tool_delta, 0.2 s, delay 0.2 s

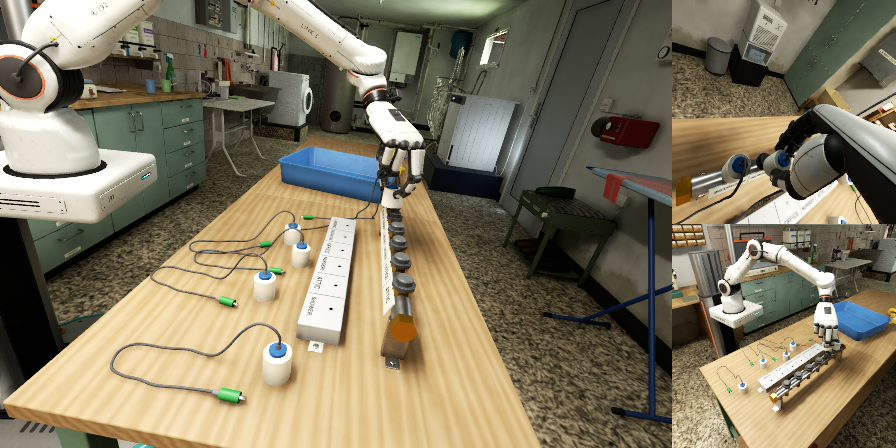R 169 230 756, 0 100 -1, 62 -1 -78, 32, tips 22 40 176, 34 93 178, 8 94 178, -14 61 80, -31 59 73. Base. Camera 421, 5 42 91, 99 -12 0

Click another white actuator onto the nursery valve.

R513514523500500500485t503540485i497478493m500480492r500500500l501500501 B500500500
